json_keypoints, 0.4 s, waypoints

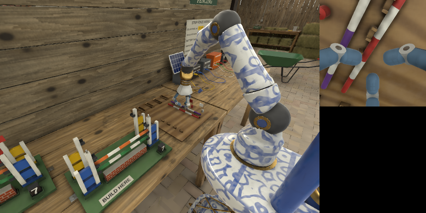R 498 -154 903, 0 1 -100, 0 100 1, 31, tips 0 -24 133, 20 11 133, -20 11 133. Base. Camera 37 543 1407, 59 -61 -53, -72 -69 0
{"arm": {"points": [497.9, -155.1, 1023.1, 497.5, -179.7, 903.0, 497.6, -129.1, 903.3], "thumb": [0.0, -23.6, 133.0], "index": [20.2, 11.4, 132.9], "middle": [-20.2, 11.4, 132.7]}, "base": [0.0, 0.0, 0.000]}

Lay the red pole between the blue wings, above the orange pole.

{"arm": {"points": [500.7, -145.9, 985.0, 501.2, -170.8, 864.9, 500.9, -120.1, 865.0], "thumb": [0.0, -23.5, 133.0], "index": [20.1, 11.3, 133.0], "middle": [-21.0, 11.7, 132.5]}, "base": [-0.1, 0.2, 0.000]}
